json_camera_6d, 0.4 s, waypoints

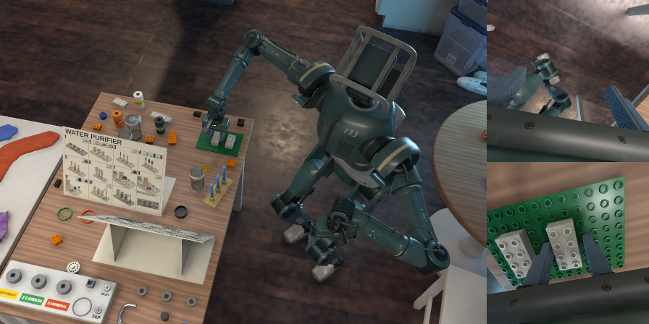R -121 -109 1978, -4 60 80, -97 -21 11, 42. L 279 262 1459, -3 59 81, -100 -4 -2, 110. Base. Camera 1567, 4 -58 -81
{"right": {"position": [-0.121, -0.109, 1.978], "rotation": [-0.235, 0.775, -0.587, -0.971, -0.214, 0.106], "gripper": 0.042}, "left": {"position": [0.279, 0.262, 1.459], "rotation": [-0.020, 0.810, -0.586, -0.999, -0.035, -0.015], "gripper": 0.110}, "base": [0.000, 0.000, 0.000]}

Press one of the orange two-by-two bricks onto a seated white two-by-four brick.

{"right": {"position": [-0.121, -0.113, 1.972], "rotation": [-0.235, 0.774, -0.587, -0.971, -0.215, 0.105], "gripper": 0.042}, "left": {"position": [0.279, 0.261, 1.459], "rotation": [-0.020, 0.810, -0.586, -0.999, -0.036, -0.015], "gripper": 0.110}, "base": [0.000, 0.000, 0.000]}
